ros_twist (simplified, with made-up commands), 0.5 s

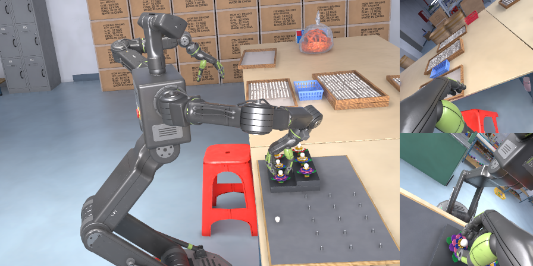R 380 -278 73, 0 0 -100, -91 41 0, 24, tips 15 27 124, 21 66 126, 3 66 125, -13 67 122, -27 69 110. L 314 456 254, 0 0 -100, -100 0 0, 96, tips 15 12 123, 21 -106 124, 4 -106 125, -13 -107 122, -28 -104 102. Base. Camera -153 -1725 815, 17 92 -35, 97 -21 -9

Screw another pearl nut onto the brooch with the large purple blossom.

right_twist: {linear: {x: 0.004, y: 0.002, z: 0.000}, angular: {x: 0.01, y: 0.02, z: 2.09}}
right_gripper: {position: 0.024}
right_thumb: {thumb_x: 0.000, thumb_y: 0.000, thumb_z: 0.000}
right_index: {index_x: 0.000, index_y: 0.000, index_z: 0.000}
right_middle: {middle_x: 0.000, middle_y: 0.000, middle_z: 0.000}
right_ring: {ring_x: 0.000, ring_y: 0.000, ring_z: 0.000}
right_little: {little_x: 0.000, little_y: 0.000, little_z: 0.000}
left_twist: {linear: {x: 0.001, y: 0.001, z: -0.001}, angular: {x: 0.00, y: 0.00, z: 0.00}}
left_gripper: {position: 0.096}
left_thumb: {thumb_x: 0.000, thumb_y: 0.000, thumb_z: 0.000}
left_index: {index_x: 0.000, index_y: 0.000, index_z: 0.000}
left_middle: {middle_x: 0.000, middle_y: 0.000, middle_z: 0.000}
left_ring: {ring_x: 0.000, ring_y: 0.000, ring_z: 0.000}
left_little: {little_x: 0.000, little_y: 0.000, little_z: 0.000}
cmd_vel: {linear: {x: 0.000, y: 0.000}, angular: {z: 0.000}}
